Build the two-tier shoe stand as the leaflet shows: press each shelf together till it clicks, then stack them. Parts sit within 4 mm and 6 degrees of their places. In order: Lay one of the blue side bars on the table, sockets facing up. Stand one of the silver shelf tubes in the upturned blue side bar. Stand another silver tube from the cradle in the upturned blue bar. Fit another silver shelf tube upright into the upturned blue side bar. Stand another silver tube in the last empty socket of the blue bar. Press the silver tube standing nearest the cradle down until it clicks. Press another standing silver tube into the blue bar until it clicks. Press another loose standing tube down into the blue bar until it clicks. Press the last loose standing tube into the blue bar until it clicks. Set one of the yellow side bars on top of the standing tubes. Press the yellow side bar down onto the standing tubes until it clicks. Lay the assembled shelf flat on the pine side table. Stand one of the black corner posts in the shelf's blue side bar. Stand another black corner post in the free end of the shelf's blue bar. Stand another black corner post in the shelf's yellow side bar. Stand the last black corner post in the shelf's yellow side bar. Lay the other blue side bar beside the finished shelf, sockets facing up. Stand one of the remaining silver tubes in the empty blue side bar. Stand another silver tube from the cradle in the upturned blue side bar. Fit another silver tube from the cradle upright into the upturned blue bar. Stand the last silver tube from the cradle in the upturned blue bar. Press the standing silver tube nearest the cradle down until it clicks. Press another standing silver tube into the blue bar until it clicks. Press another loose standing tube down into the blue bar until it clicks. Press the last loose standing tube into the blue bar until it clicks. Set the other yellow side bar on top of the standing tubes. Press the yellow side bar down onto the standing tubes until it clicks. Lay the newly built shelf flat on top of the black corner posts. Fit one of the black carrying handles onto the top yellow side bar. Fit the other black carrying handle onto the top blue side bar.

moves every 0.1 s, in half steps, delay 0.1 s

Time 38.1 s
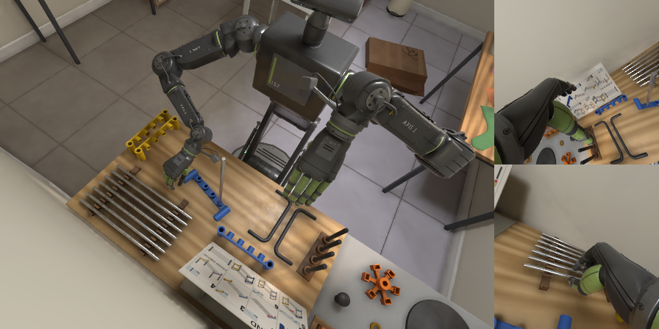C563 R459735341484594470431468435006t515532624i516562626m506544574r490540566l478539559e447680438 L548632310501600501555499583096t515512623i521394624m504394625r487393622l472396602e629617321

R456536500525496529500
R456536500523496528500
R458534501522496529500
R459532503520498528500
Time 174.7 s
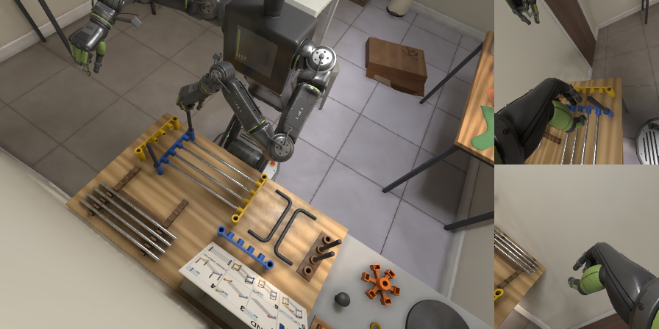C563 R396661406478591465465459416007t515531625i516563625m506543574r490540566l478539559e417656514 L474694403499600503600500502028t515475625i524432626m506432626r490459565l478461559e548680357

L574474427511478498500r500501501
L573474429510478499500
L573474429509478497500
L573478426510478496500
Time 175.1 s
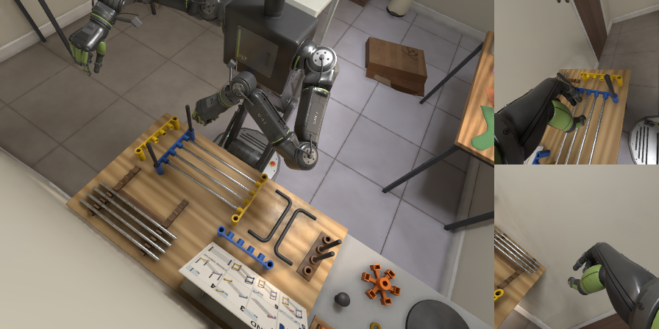C563 R396661406478591465465459416007t515531625i516563625m506543574r490540566l478539559e417656514 L490689388499599511598499518028t515475625i524432626m506432626r490460566l478461559e566680350

L573482426510476496500
L576488426509472497500
L576494426509470497500
L576498426509468495500
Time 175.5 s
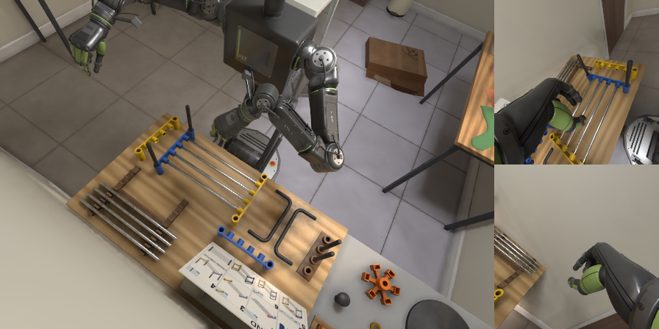C563 R396661406478591465465459416007t515531625i516563625m506543574r490540566l478539559e417656514 L506686372498598518593495537028t515475625i524432626m506432626r490460566l478461559e587677348

L575498425507468496500
L575498425506468497500
L576498426504468496500
L574498427504468496500
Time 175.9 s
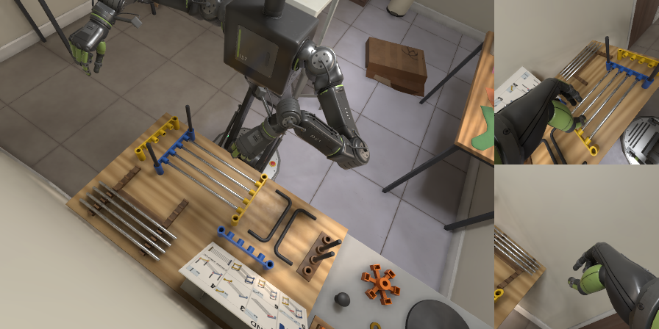C563 R396661406478591465465459416007t515531625i516563625m506543574r490540566l478539559e417656514 L522686355496597523581490558028t515475625i524432626m506432626r490460566l478461559e608674352

L574498427503468494500
L574498427500468494500
L574498427499468496500
L574498427497470494500
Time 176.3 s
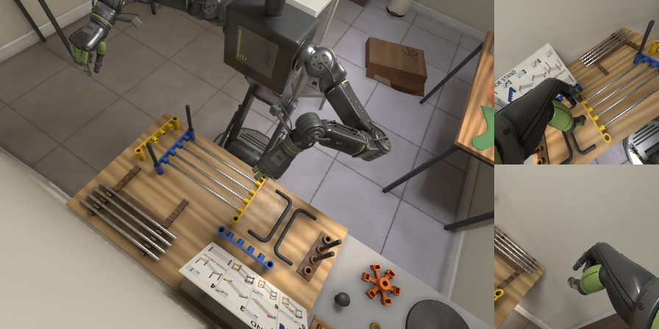C563 R396661406478591465465459416007t515531625i516563625m506543574r490540566l478539559e417656514 L538686339494597523564486576028t515475625i524432626m506432626r490460566l478461559e623668358

L574498427497470494500
L574498427495470494500
L574498430493472493500
L573502432492474494500
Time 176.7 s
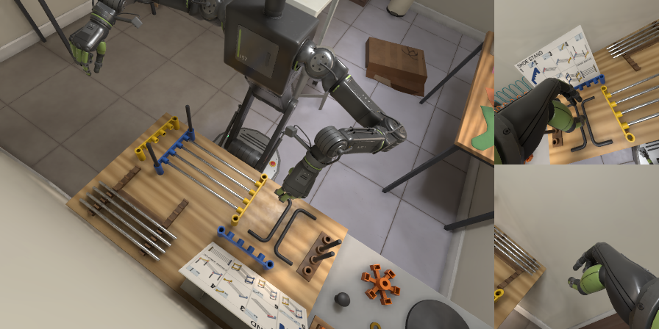C563 R396661406478591465465459416007t515531625i516563625m506543574r490540566l478539559e417656514 L554685323493598519545486588028t515475625i524432626m506432626r490460566l478461559e633661364

L572510430492476494500
L572518430492478494500
L571526433492480494500
L570532434492484494500
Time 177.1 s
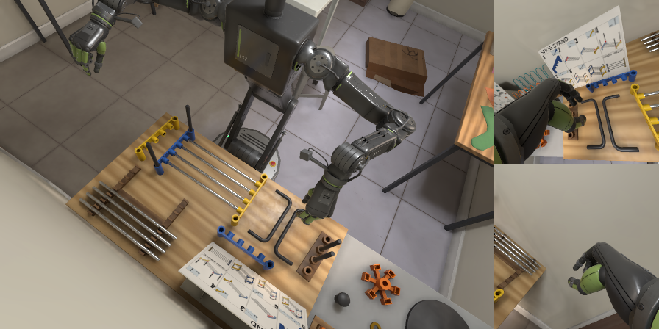C563 R396661406478591465465459416007t515531625i516563625m506543574r490540566l478539559e417656514 L569688307494599513528489595028t515475625i524432626m506432626r490460566l478461559e638656368

L567536434492486494500
L566538436490486495500
L567538437490484495500
L566536438492486494500
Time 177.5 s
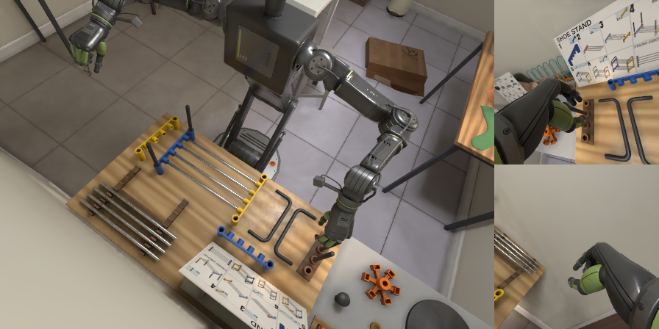C563 R396661406477591465465459416007t515531625i516563625m506543574r490540566l478539559e417656514 L584697292497600506517494598028t515475625i524432626m506432626r490460566l478461559e640655370

L560534441492486494500
L547528453493490496500
L534518469494492497500
L517508486
